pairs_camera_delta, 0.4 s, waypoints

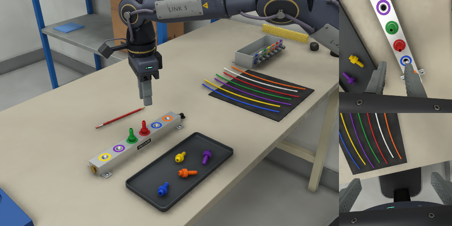R 404 -331 1052, 4 85 53, 78 -36 52, 110. L -61 -40 894, 4 85 53, -33 -49 80, 28. Camera 1383, -3 -85 -53

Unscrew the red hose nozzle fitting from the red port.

R: position x=+0 y=+0 z=+0 rotation rx=+0.0 ry=+0.0 rz=+0.1 | L: position x=-4 y=+15 z=+16 rotation rx=+0.2 ry=+1.9 rz=+1.7
